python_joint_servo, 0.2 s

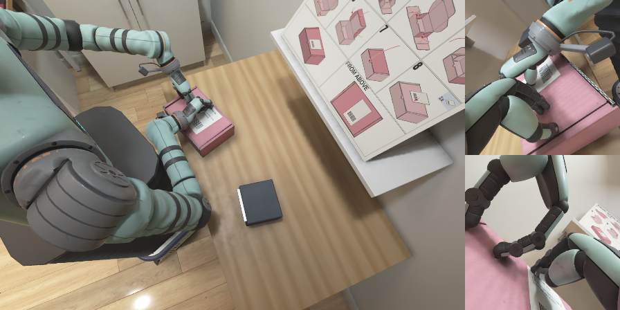R joints 21 16 -68 100 90 94 -120, 420 -22 821, 71 -6 -70, 70 -5 71, 0, tips 10 39 102, 17 39 104, 3 41 105. L joints 36 38 -48 107 87 -75 -10, 379 57 821, 0 0 -100, -6 100 0, 23, tips 12 -21 104, 18 -56 104, 3 -57 104. Torso joints 272. Base. Camera 147 -422 1506, 27 27 -92, 72 -70 1
right.servo_j([0.372, 0.284, -1.190, 1.738, 1.568, 1.640, -2.088])
right.gripper.move(0.000)
right.move_thumb(0.010, 0.039, 0.102)
right.move_index(0.017, 0.039, 0.104)
right.move_middle(0.003, 0.041, 0.105)
left.servo_j([0.629, 0.657, -0.833, 1.865, 1.516, -1.310, -0.178])
left.gripper.move(0.023)
left.move_thumb(0.012, -0.021, 0.104)
left.move_index(0.018, -0.056, 0.104)
left.move_middle(0.003, -0.057, 0.104)
torso.move(0.272)
base.move(0.000, 0.000, 0.000)

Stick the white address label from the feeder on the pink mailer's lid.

right.servo_j([0.386, 0.336, -1.173, 1.760, 1.613, 1.611, -2.062])
right.move_thumb(0.014, 0.041, 0.102)
right.move_index(0.017, 0.036, 0.104)
right.move_middle(0.004, 0.037, 0.103)
left.servo_j([0.616, 0.649, -0.833, 1.847, 1.509, -1.295, -0.204])
left.move_thumb(0.013, -0.023, 0.104)
left.move_index(0.018, -0.057, 0.105)
left.move_middle(0.003, -0.058, 0.105)
